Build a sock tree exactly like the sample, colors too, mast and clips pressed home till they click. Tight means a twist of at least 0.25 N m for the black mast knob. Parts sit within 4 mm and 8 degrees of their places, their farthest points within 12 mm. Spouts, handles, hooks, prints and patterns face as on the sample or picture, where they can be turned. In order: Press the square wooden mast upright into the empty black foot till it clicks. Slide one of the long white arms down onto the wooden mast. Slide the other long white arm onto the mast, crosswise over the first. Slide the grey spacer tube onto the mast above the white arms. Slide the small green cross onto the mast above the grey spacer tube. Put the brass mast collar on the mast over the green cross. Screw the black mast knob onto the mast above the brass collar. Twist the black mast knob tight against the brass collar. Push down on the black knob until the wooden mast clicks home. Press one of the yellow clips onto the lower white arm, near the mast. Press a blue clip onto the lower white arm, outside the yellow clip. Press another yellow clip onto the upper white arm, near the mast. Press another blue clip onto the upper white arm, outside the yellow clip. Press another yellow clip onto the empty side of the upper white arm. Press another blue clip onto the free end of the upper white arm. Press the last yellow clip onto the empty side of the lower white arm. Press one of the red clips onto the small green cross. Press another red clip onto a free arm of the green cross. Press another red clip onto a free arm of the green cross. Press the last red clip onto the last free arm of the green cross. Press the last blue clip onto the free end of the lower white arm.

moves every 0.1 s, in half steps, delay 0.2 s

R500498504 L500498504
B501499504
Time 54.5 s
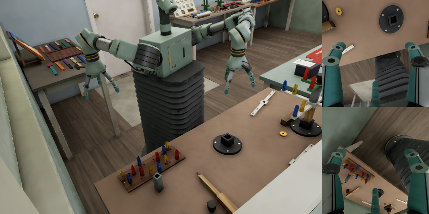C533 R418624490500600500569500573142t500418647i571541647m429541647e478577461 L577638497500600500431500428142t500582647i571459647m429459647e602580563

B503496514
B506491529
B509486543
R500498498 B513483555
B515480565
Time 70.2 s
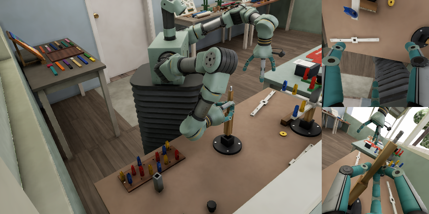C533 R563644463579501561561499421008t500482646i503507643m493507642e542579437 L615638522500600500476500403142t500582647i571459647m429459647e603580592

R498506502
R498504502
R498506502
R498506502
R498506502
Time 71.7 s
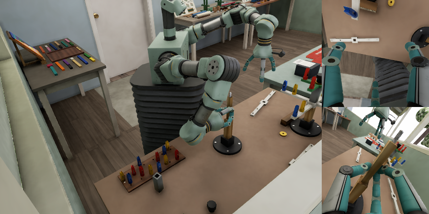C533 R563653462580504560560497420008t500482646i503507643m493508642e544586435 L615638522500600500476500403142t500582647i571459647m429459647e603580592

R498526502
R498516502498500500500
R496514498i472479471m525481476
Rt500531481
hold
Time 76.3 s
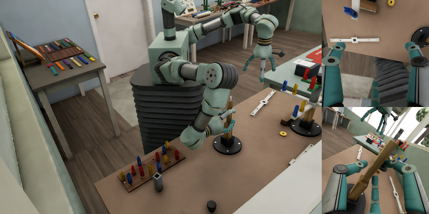C533 R563658463580504560560497420043t500471647i526515646m474514646e541591431 L615638522500600500476500403142t500582647i571459647m429459647e603580592

R448482464498498502500
R443480460496492504500
R452474465491478511500
R467470476484466520500
R482462484479454525500
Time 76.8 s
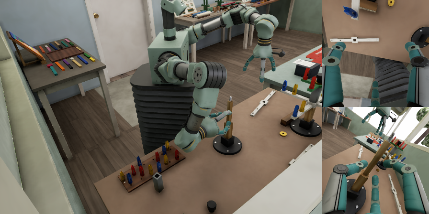C533 R556656457579505561561497421042t500471647i526515646m475514646e531586427 L615638522500600500476500403142t500582647i571459647m429459647e603580592

R489458489475450527500
R493456493474448523500
R493456495474452519500
R498458498474454515500
R500460500473456513500
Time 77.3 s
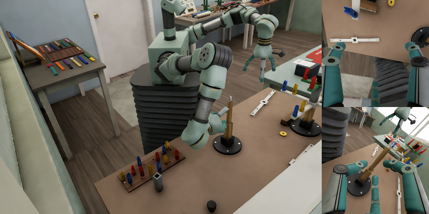C533 R550650453554527580583499444042t500471647i526515646m475514646e539574437 L615638522500600500476500403142t500582647i571459647m429459647e604580592

R507460505471454513500
R511458509471452511500
R515456512469450510500
R520456516466448506500
R524456519462442502500e544458604
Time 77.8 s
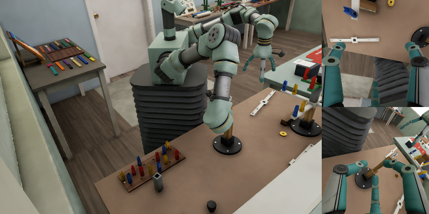C533 R550642453521549585597500476042t500471647i526515646m475514646e548564452 L615638522500600500476500403142t500582647i571459647m429459647e603580592

R527454523458436499500
R531454525457434493500
R531454527457434491500
R534456530458434485500
R534458530460434482500e507470632
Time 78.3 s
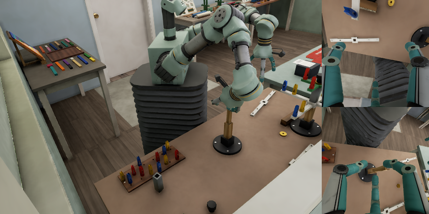C533 R555634456486572569598500520042t500471647i526515646m475514646e557554476 L615638522500600500476500403142t500582647i571459647m429459647e603580592

R532462531463436478500e496470623
R529466529467440476500e486474612
R527470527471446475500e477474597
R525476525475450477500e462470575
R525484521479456478500e454466554
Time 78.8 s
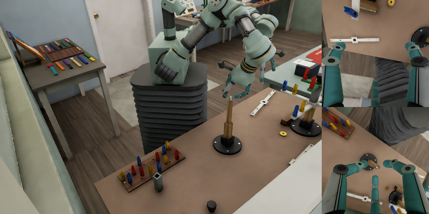C533 R562625461473591531575500567042t500471647i526515646m475514646e556546508 L615638522500600500476500403142t500582647i571459647m429459647e603580592

R522490520481460478500e452466536
R520498518485464477500e457470527
R516506516488466479500e462476522
R514514515490466479500e465478514
R510520513489466477500e467482512
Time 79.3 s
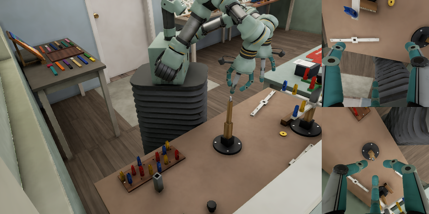C533 R567623465481598511552500585042t500471647i526515646m475514646e547539516 L615638522500600500476500403142t500582647i571459647m429459647e603580592

R507526511489466475500
R503532508491468477500e485492506
R501536506494478485500e504500500
R500534504497488492500e522512500
R500524502e524514499
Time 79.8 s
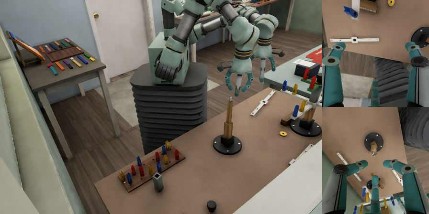C533 R570629467498600500527500596042t500471647i526515646m475514646e539535519 L615638522500600500476500403142t500582647i571459647m429459647e603580592

hold
hold
R496496502
hold
hold
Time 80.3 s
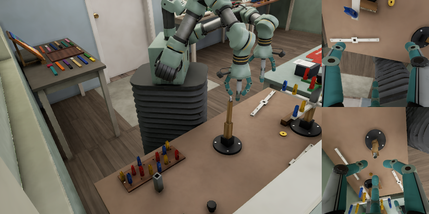C533 R571633467500600500524500597042t500471647i526515646m475514646e542536520 L615638522500600500476500403142t500582647i571459647m429459647e603580592

hold
B503504501
B511515505
B519528510
B524535512
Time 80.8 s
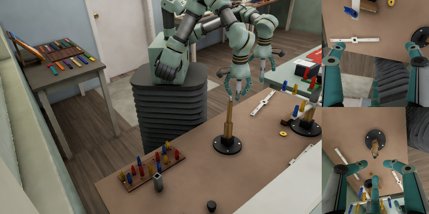C533 R571633467500600500524500597042t500471647i526515646m475514646e544536522 L616638523500600500476500403142t500582647i571459647m429459647e605580594

B524534512
B518525509
hold
hold
hold
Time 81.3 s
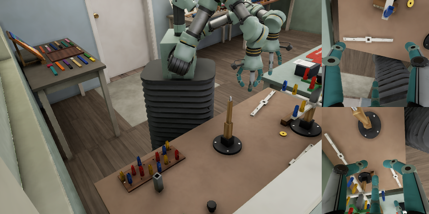C533 R590633484499600499520501598042t500471647i526515646m475514646e557537534 L633639541499600499480499402142t500582647i571459647m429459647e616580608

hold
hold
hold
hold
hold
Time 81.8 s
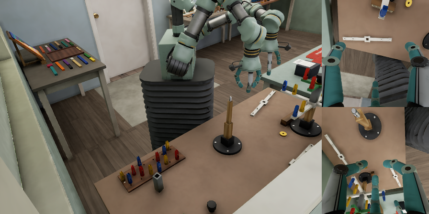C533 R587633481501600500520500598042t500471647i526515646m475514646e557536534 L629638538500600501480501402142t500582647i571459647m429459647e616580608

hold
hold
hold
hold
hold
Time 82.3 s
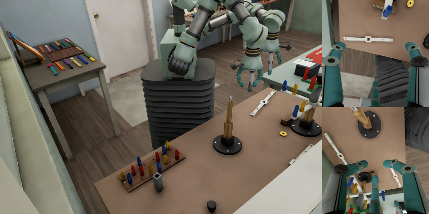C533 R588633482500600500520500598042t500471647i526515646m475514646e557536534 L630638539500600500480500402142t500582647i571459647m429459647e616580608

R498492502 L498492502
R496480502e506486497 L496480502e500486498
R496464500e506468497 L496462500e500468498
R498446500e506452497 L496446500e500452498
R498436500e504448500 L498434502e498444496
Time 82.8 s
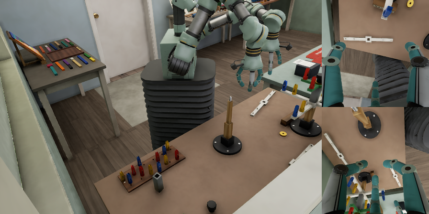C533 R588632482500600500520500598042t500471647i526515646m475514646e557534534 L631637539500600500480500402142t500582647i571459647m429459647e616577608

R498434502e502448502 L498436502e498444496
R498440502e504450500 L498440502e500448498
R498446502e506450497 L498448502e502452498
R498446502e508452497 L498448502e502452498
R498446502e508452497 L498446502e502452498
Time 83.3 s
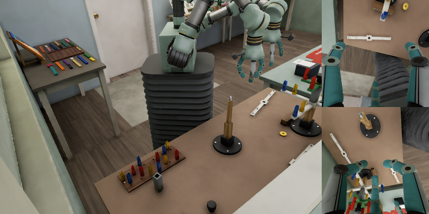C533 R588620482500600499520500598042t500471647i526515646m475514646e556525535 L631625539500600500480500402142t500582647i571459647m429459647e616567608

R498446502e508452497 L496446502e502452498
R496448502e508450497 L496446502e502452498
R496452502e509450495 L496452502e502454498
R496460500e513456492 L498462500e504460498
R498476500e511472493 L498478500
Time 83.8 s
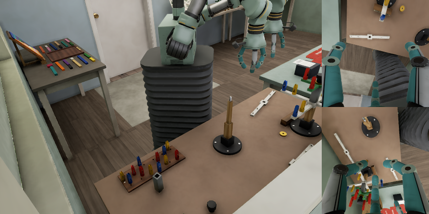C533 R588609482500600500520500598042t500471647i526515646m475514646e556513535 L631614539500600500480500402142t500582647i571459647m429459647e616556608

hold
hold
L498496502
hold
hold
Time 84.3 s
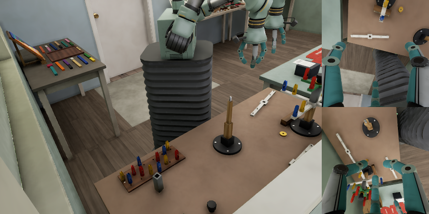C533 R588604482500600500520500598042t500471647i526515646m475514646e557507534 L631609539500600500480500402142t500582647i571459647m429459647e616551608

hold
hold
hold
R502520480500492500500t500492500i506504500m493504500
R505546457500486500500
R511576432500478500500t500494500e563532412
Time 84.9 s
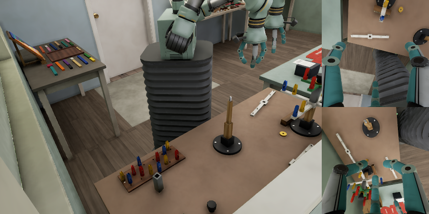C533 R588604482500600500520500598043t500470647i526515646m475514646e557507533 L631609539500600500480500402142t500582647i571459647m429459647e616550608

R515590418500474500500e578550405
R514598410500470500500e588568406
R514600408500468500500e586580410
R512600408498468498500e585592416
R512598410498470498500e580602421
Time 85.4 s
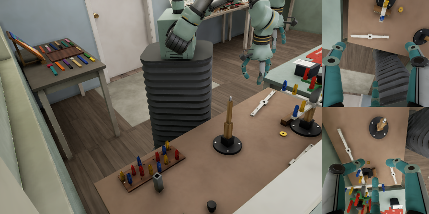C533 R591619469500600500505500600057t500463647i531518646m468518646e569514517 L631609539500600500480500402142t500582647i571459647m429459647e616550608

R512598410498470498500e574610425
R514598410498470498500e568618428
R514600410498468498500e561628433
R516600410498468498500e548628430
R514600412498468500500e537632431
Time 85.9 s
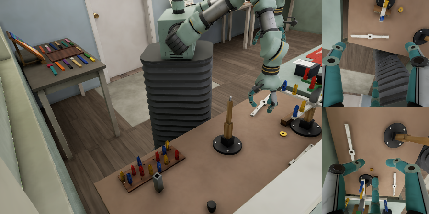C533 R595642448500600500482500598057t500463647i532518646m468518646e585535500 L631609539500600500480500402142t500582647i571459647m429459647e616550608

R514598412498470500500e522628425
R514598412500470500500e512634428
R514598410500470498500e500636426
R514598410498470498500e490640431
R514596414498470498500e478640430
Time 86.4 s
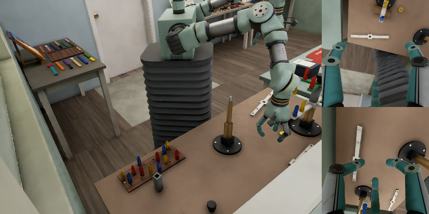C533 R599664429499600500460499592057t500463647i532518646m468518646e593562484 L631609539500600500480500402142t500582647i571459647m429459647e616550608

R514586424498472498500e469632439
R511572438500476498500e464620448
R506554461498484498500e469586461
R502538480e477558474
R501518494e488534487
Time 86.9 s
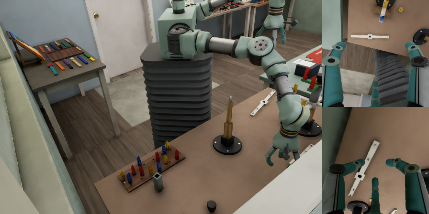C533 R602686409500600500440499580057t500463647i532518646m468518646e587594469 L631609539500600500480500402142t500582647i571459647m429459647e616550608

Re493520493
hold
hold
hold
hold
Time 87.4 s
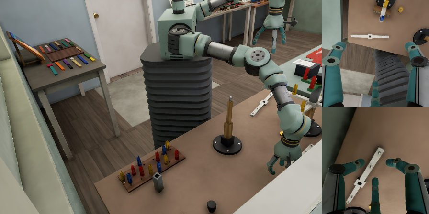C533 R603690407500600500438500579057t500463647i532518646m468518646e586597467 L631609539500600500480500402142t500582647i571459647m429459647e616550609

hold
hold
hold
R498496504500498500500
R498494504
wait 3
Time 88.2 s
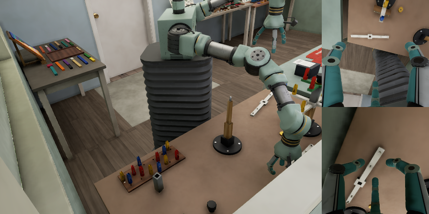C533 R603690407500600500438500578057t500463647i532518646m468518646e586596467 L631609539500600500480500402142t500582647i571459647m429459647e616550608

R498516502
R496534504
R494550505
R496548504e483564496
R496538502
R496526504
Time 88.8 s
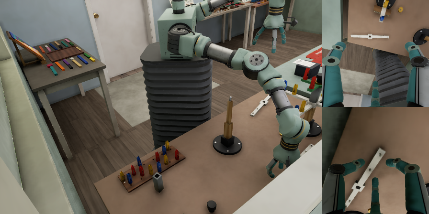C533 R603696407500600500438500578057t500463647i532518646m468518646e585601467 L631609539500600500480500402142t500582647i571459647m429459647e616550608

hold
hold
hold
Rt500509500i493496500m508496500
Rt500514502
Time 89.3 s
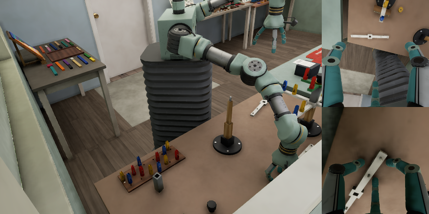C533 R603701408500600500438500578057t500463647i532518646m468518646e583607467 L631609539500600500480500402142t500582647i571459647m429459647e616550608

Rt500514502
Rt500516500
Rt500513498
Rt500511498
Rt500514496i499498501m500499501
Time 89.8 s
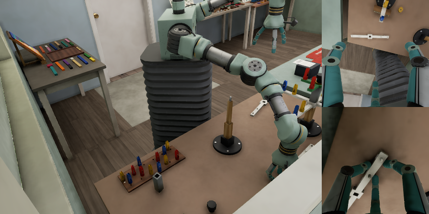C533 R603701408500600500438500578035t500481648i525515646m475514646e583607467 L631609539500600500480500402142t500582647i571459647m429459647e616550608

Rt500517494i499495501m500497501
Rt500519491i499492500m500495500
Rt500519489i499487499m500492499
Rt500519487i499483497m500488498
Rt500519486i498481495m501485496
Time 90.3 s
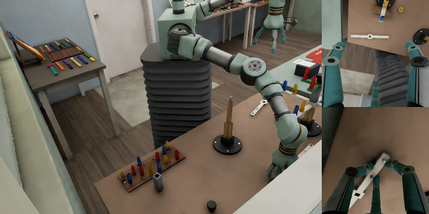C533 R603701408500600500438500578033t500487648i525519648m475518648e583607467 L631609539500600500480500402142t500582647i571459647m429459647e616550608

hold
hold
R498496502
R494486503
R486466504
R469440508
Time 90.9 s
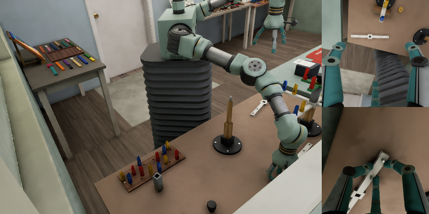C533 R603701407500600500438500578032t500486646i525516647m476516646e583607467 L631609539500600500480500402142t500582647i571459647m429459647e616550608

R443418512500502500500
R419404515
R403398517502504500500
R402396519
R400396521
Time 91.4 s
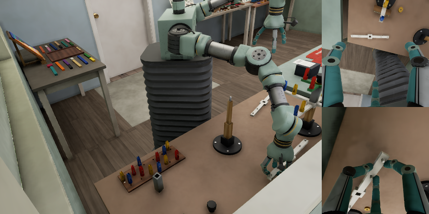C533 R595690408500600499438500579033t500486646i525515646m476516646e588594470 L631609539500600500480500402142t500582647i571459647m429459647e616550609

R400396523500502500500
R403396529500504500500
R408394537
R413394546502504500500
R415394554
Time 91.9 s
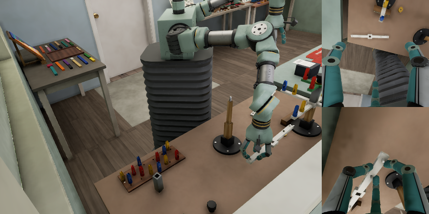C533 R571666413500600499440501580032t500486646i525515646m476516646e586566471 L631609539500600500480500402142t500582647i571459647m429459647e616550608

R420394561502504500500e475396527
R427394569e474398537
R434396576e475402547
R439398581502502500500e476408557
R441400585502504500500e475412565
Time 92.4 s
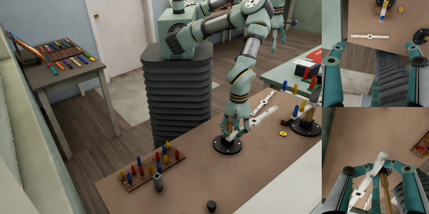C533 R556646423500600499442501582033t500486646i525515646m476516646e582547475 L631609539500600500480500402142t500582647i571459647m429459647e616550608

R443408587e475420567
R447420584e477432565
R454446574502502500500e482452550
R462476559e489474529
R474506539e497494506
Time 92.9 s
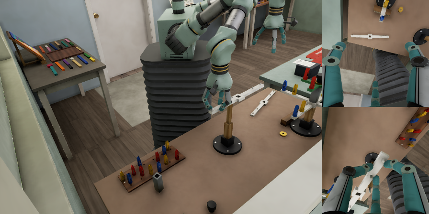C533 R543626440500600499444501583033t500486646i525515646m476516646e576528488 L631609539500600500480500402142t500582647i571459647m429459647e616550608

R484522520e505508491
R493524509e509512487
Re507512491
R498504504
hold
